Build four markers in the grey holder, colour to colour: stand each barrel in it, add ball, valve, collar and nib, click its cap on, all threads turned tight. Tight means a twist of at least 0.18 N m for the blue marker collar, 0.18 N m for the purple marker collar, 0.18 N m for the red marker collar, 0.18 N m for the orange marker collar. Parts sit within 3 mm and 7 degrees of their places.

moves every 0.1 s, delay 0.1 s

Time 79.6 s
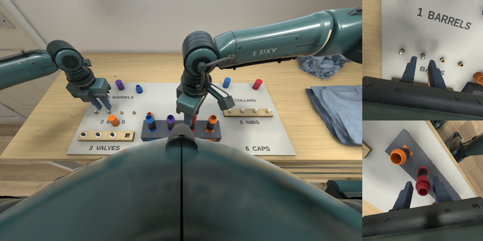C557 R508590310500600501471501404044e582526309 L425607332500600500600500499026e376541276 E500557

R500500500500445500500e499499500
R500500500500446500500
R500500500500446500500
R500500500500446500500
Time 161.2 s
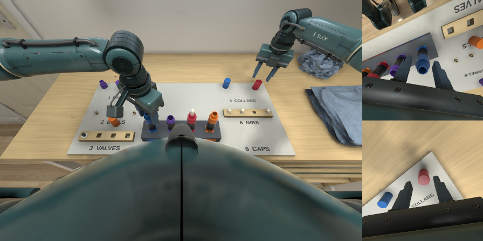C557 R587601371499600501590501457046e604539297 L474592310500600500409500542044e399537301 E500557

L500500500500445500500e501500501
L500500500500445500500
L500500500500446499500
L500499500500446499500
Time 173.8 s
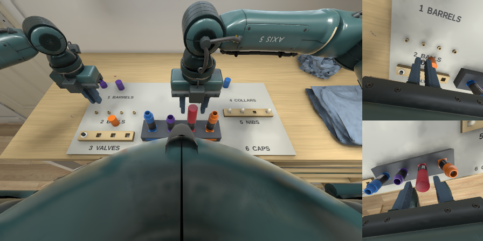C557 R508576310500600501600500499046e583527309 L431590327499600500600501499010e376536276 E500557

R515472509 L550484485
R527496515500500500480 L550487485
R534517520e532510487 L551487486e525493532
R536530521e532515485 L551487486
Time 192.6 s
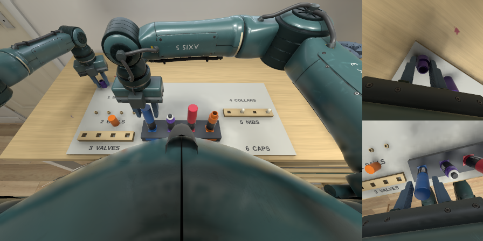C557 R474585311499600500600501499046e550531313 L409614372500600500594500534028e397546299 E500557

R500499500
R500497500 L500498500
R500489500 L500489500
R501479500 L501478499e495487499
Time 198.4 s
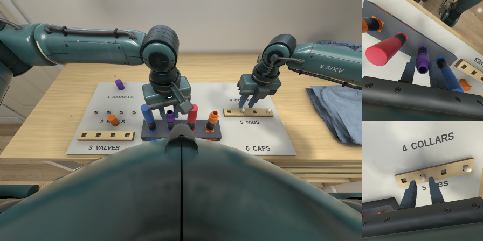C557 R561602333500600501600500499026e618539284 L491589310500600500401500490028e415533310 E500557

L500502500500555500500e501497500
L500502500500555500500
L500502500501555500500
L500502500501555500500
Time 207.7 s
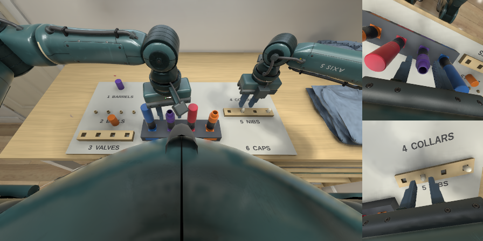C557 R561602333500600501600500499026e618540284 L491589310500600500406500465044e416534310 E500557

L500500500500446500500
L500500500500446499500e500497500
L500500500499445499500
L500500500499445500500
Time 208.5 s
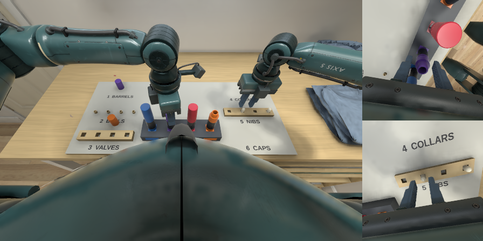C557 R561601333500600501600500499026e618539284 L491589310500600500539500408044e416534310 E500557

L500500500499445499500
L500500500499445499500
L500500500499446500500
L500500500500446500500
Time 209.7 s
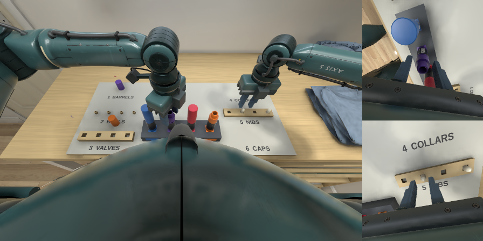C557 R561602333500600501600500499026e618540284 L491590310500600500537500593040e416536309 E500557

L500500500500495500465
hold
hold
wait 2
L500500500500523500500
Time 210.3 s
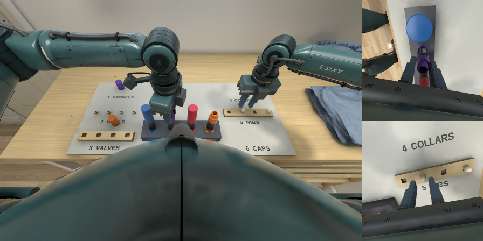C557 R561602333500600501600500499026e618540284 L491590310500600500530500595028e416536309 E500557

L500500500500546500500
L500500500501556500500e500497500
L500500500501556500500
L500500500501556500500
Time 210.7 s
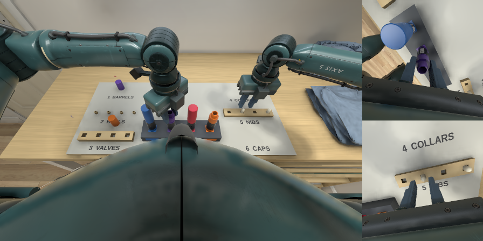C557 R561602333500600501600500499026e618540284 L491590310500600500581500559028e416535309 E500557

L500500500500556500500
L500500500501556501500
L500500500501556500500e500496500
L500500500501556500500
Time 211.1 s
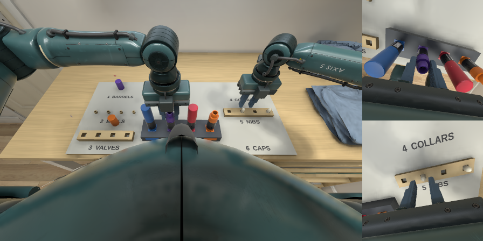C557 R561602333500600501600500499026e618540284 L491590309500600500598500480028e415534309 E500557

L500500501500556500500
L501500501501556501500
L500500500501556501500
L500500500501557500500
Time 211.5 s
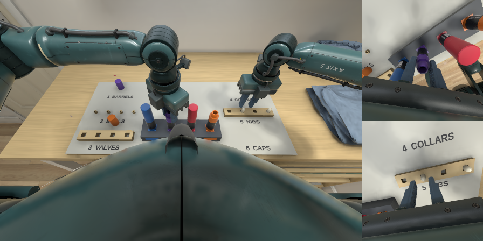C557 R561601333500600501600500499026e618540284 L491589310500600500552500414028e416534310 E500557

L500500500501556500500e500497500
L500500501501556500500
L500500501501556500500
L500500501501556500500
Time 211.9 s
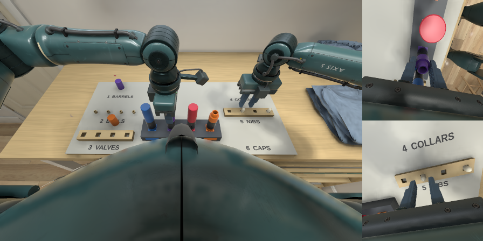C557 R561601333500600501600500499026e618539284 L491589310500600499471499404028e415534309 E500557

L500500501501556500500e500498500
L501500500501556500500
L501500500501556500500
L501500500501556500500
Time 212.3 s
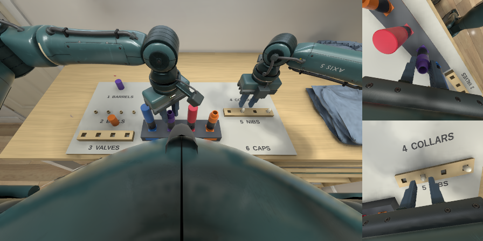C557 R561602333500600501600500499026e618540284 L491590310499600499410499456028e416534310 E500557

L500500500501556499500e499497500
L500500500501557499500
L500500500500557500500
L501500500500556500500
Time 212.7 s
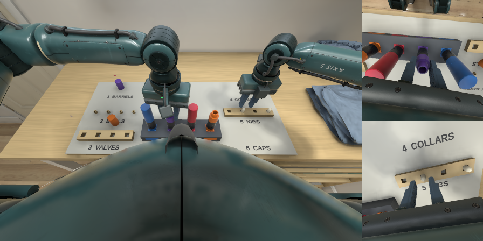C557 R561601333500600501600500499026e618539284 L491589310500600500407500537028e416533310 E500557

L500500500500556500500
L500500500501556500500e499498500
L500500500501552500500
L500500500500533500500
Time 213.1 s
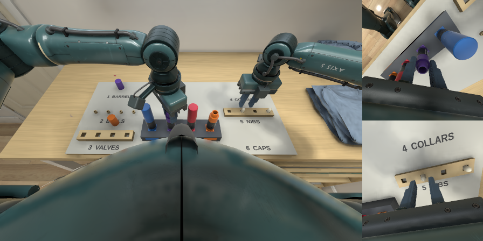C557 R561601333500600501600500499026e618539284 L491590310500600500464500593028e416533310 E500557

hold
L500500500500502500500
hold
L500500500500500500516
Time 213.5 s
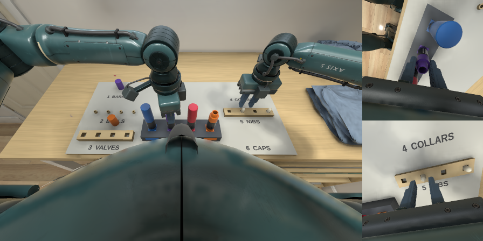C557 R561601333500600501600500499026e618539284 L491590310500600500483500599028e416533310 E500557

L500500500500499500500
L500500500500497500500
L500500500500492500500
L500500500500485500500
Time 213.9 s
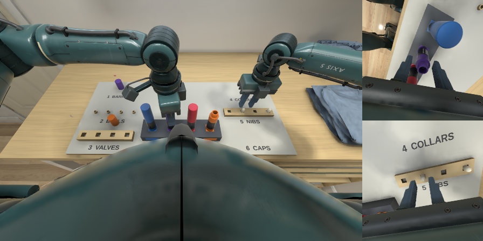C557 R561601333500600501600500499026e618540284 L491590310500600500480500598044e416533310 E500557

L500500500500470500500
L500500500500455500500
L500500500500447500500e500497501
L500500500500446500500
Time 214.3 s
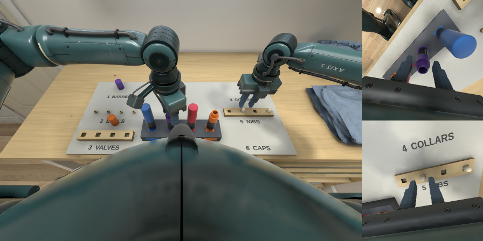C557 R561601333500600501600500499026e618539284 L491590310500600500434500575044e416533310 E500557

L500500500500446499500
L500500500499445499500
L500500500499445500500
L500500500499446500500e501497501
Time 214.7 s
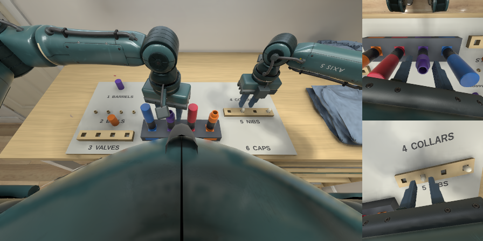C557 R561601333500600501600500499026e618540284 L491590310500600500400500504044e416534309 E500557

L500500500500446500500
L500500500500445500500
L500500500500446500500
L500500500499446500500
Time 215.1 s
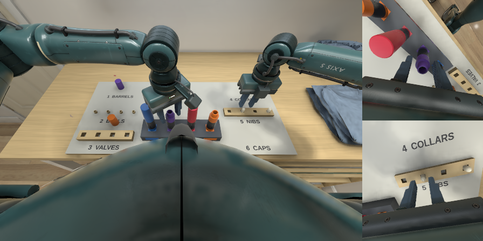C557 R561601333500600501600500499026e618539284 L491589310500600500428500431044e416533310 E500557

L500500500499446499500
L500500500500446499500e500498500
L500500500500445500500
L500500500499445500500
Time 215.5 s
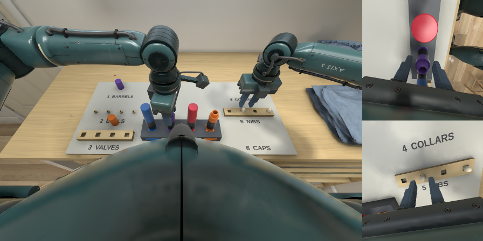C557 R561601333500600501600500499026e618539284 L491589310500600500499500400044e416533310 E500557

L500500500499446500500
L500500500499446500500
L500500500500446499500
L500500500500446499500e499498500
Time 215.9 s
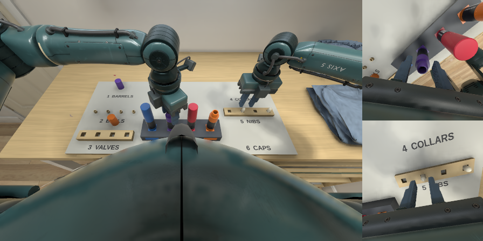C557 R561601333500600501600500499026e618539284 L491589310500600500571500430044e416534309 E500557

L500500500499445500500
L500500500499445500500
L500500500500446500500
L500500500500446500500
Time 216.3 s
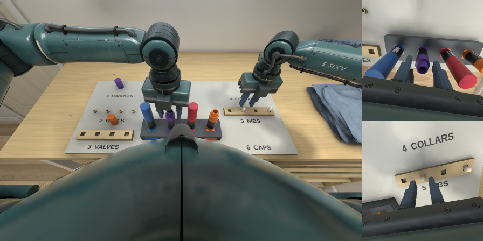C557 R561600333500600501600500499026e618539284 L491588310500600500600500503044e416533310 E500557

L500500500500446499500
L500500500500446499500
L500500500499446500500e499498500
L500500500499449500460
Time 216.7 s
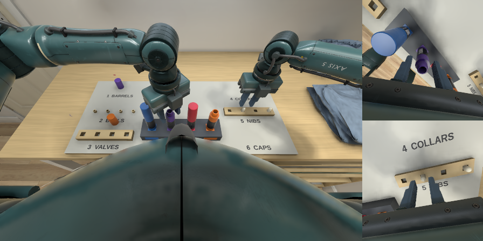C557 R561600333500600501600500499026e618539284 L491588310500600500567500574044e416534310 E500557

L500500500500465500460
L500501499500484500462
L500500500
hold
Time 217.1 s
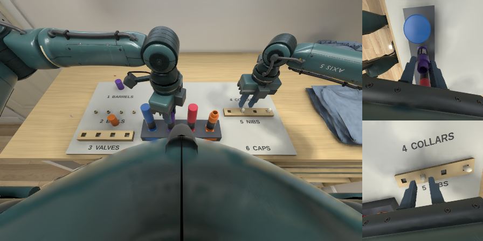C557 R561602333500600501600500499026e618540284 L491590310500600500530500595028e416535310 E500557

L500500500500500500500
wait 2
R500509499 L500500500500521500500
R500517498 L500500500500543500500
R500520498 L500500500500552500500
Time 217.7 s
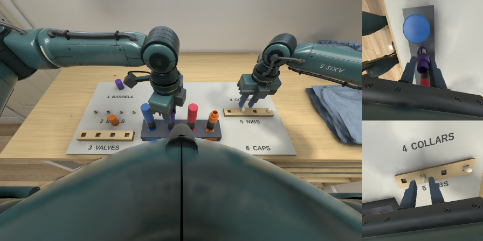C557 R561604333500600501600500499026e618541284 L491590310500600500550500587028e416535310 E500557

R500516500500500500474 L500500500500552500500
R500509500 L500500500501552500500e500496500
L500500500501552500500
L500500500501552500500
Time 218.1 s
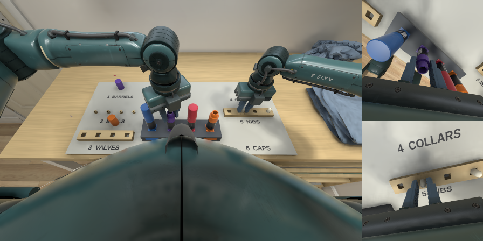C557 R561609332500600501600500499012e617543284 L491590310500600500596500528028e415534309 E500557

L500500500500552500500
L500500500500552500500
L500500500501552500500
L500500500501552500500e500497500
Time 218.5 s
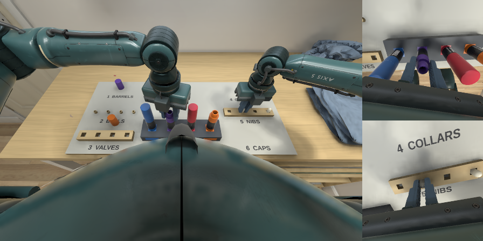C557 R561609332500600501600500499011e617543284 L491590310500600500588500453028e415535309 E500557

L500500500501552501500
L500500500501552501500
L500500500501552500500
L500500500500549500500
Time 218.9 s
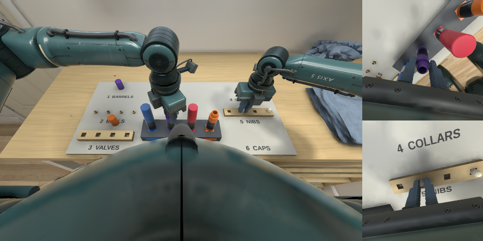C557 R561609332500600501600500499011e617543284 L491590310500600500532500405029e415535309 E500557

L500500500500542501500e501496501
L500500500501528501500
L500500500501515500500
hold
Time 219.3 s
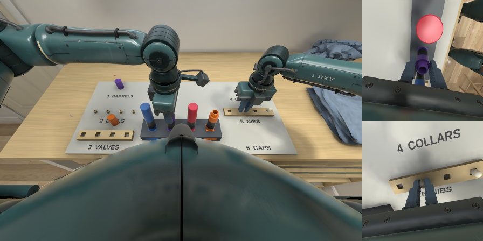C557 R561609332500600501600500499011e617542284 L491589310500600500481500402029e416533310 E500557

L500500500500502500500
hold
hold
L500500500500519500500
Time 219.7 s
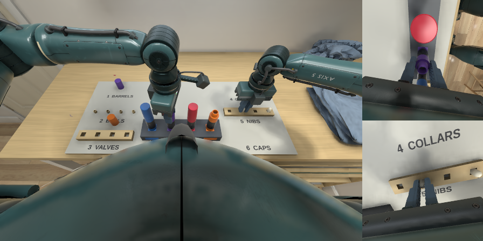C557 R561609332500600501600500499011e617542284 L491589310500600500479500402028e416533310 E500557

L500500500500535500500
L500500500500527500500
hold
hold
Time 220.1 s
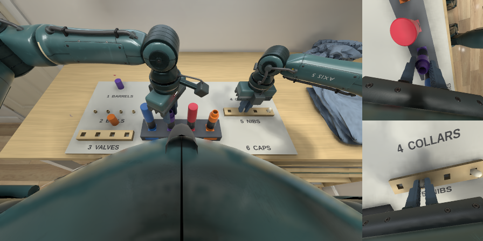C557 R561609332500600501600500499011e617542284 L491589310500600500448500415028e416533310 E500557

hold
L500500500500501500518
hold
hold
hold
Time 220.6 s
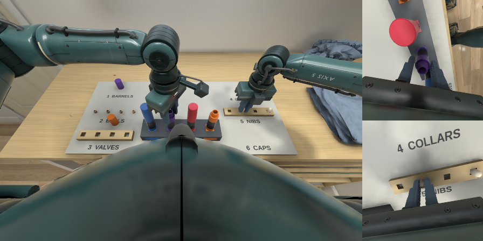C557 R561609332500600501600500499011e617542284 L491589310500600499447499415043e416533310 E500557

hold
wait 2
L499499500
L499498501500498500500
L500498501500494500500
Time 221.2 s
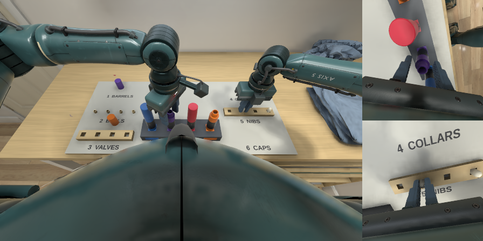C557 R561609332500600501600500499011e617542284 L491589310500600500448500415046e416533310 E500557

L500498500500480500500
L500498499500461500500
L500498500500449500500e500497500
L500499500500445499500
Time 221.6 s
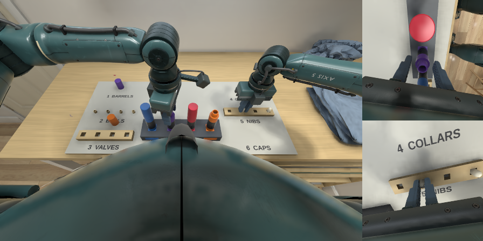C557 R561609332500600501600500499011e617542284 L491588310500600500495500400046e416533310 E500557

L500498500500444499500
L500499500499444500500
R500495500 L500493500499456500500e501495501
R500485500e501498499 L500485500500478500500e500489500
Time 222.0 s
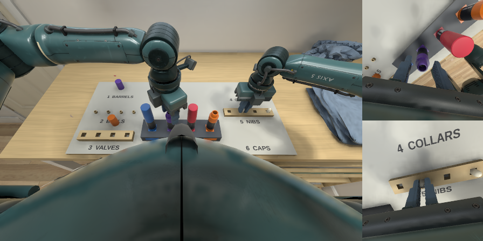C557 R561609332500600501600500499011e617542283 L491588310500600500566500425046e416533309 E500557

R498472500e502490500 L498473501e498485500
R496460499 L496461503500499500500e498481498
R489454497 L490459510500496500500e491478495
R478455493 L480469518500493500500
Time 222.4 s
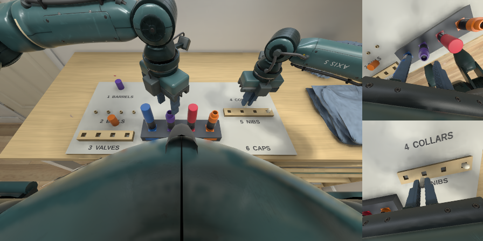C557 R559593332499600501600501499011e617537284 L489573312500600500571500430046e414525309 E500557

R466462489 L472486526500490500500
R456473486 L467504532500488500500
R450480485 L465516534499487500500
R449481485e468489528 L464520534500487500500
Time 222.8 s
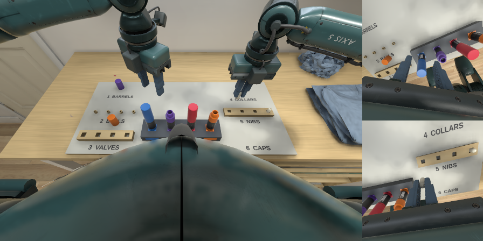C557 R541580326500600501600500499011e609532294 L476572324500600500582500443046e404526304 E500557

R449481484e464486527 L464520533500487500500
R449481484 L465519533500487500500
R449481484 L465520534500486500500
R449480484 L465519534501487500500
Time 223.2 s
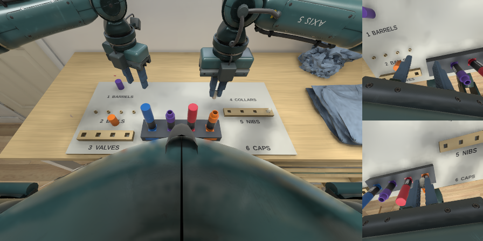C557 R519572319500600501600500499011e592527305 L461581339501600499592499460046e397531299 E500557

R450481484 L465519534501487501500
R450481484 L465519534500487501500
R454490486 L465519533500487500500e498504499
R461507488e465497507 L465519533501487500500
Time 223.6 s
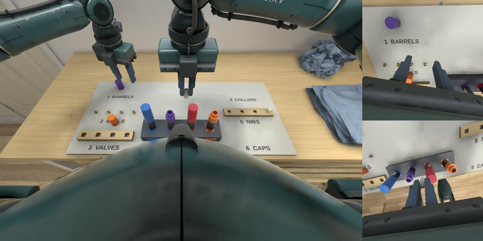C557 R498564313500600501600500499011e572521311 L446589353500600499598500479046e395534298 E500557

R474519491e476506505 L466518533501487500500
R488522496e489510503 L468519531500488500500
R497519499 L474519525500490500500
L484516517501493500500
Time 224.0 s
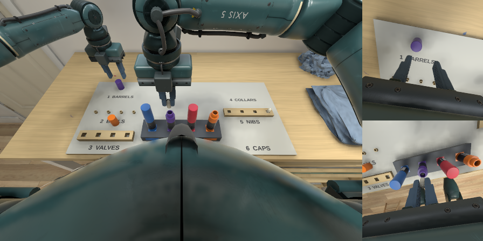C557 R491573310500600501600500499011e566525313 L432597366500600499600500497046e397537300 E500557

R500502500 L493511508
hold
L500501501
hold
